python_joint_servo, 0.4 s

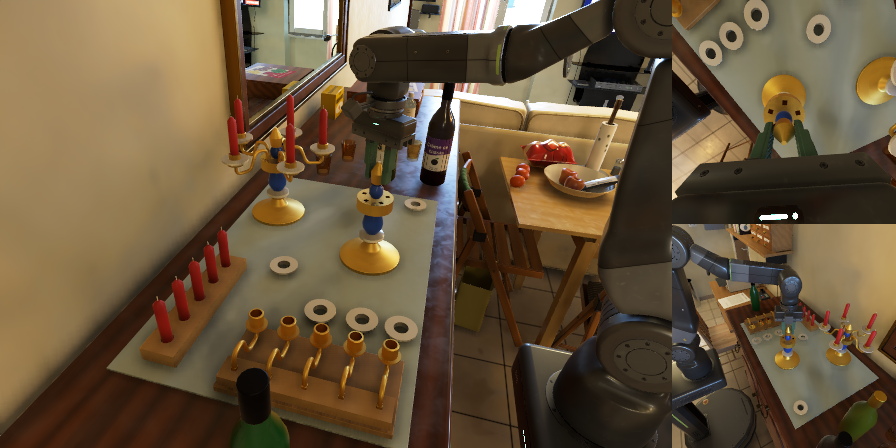R joints 19 25 75 0 81 -81, 495 -219 204, 0 0 -100, 88 -47 0, 28. Torso joints 513. Base. Camera 408 521 563, 18 -82 -54, -97 -25 4
arm.servo_j([0.334, 0.429, 1.303, 0.002, 1.406, -1.413])
arm.gripper.move(0.028)
torso.move(0.513)
base.move(0.000, 0.000, 0.000)

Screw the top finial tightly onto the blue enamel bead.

arm.servo_j([0.333, 0.430, 1.304, 0.000, 1.405, -0.543])
arm.gripper.move(0.021)
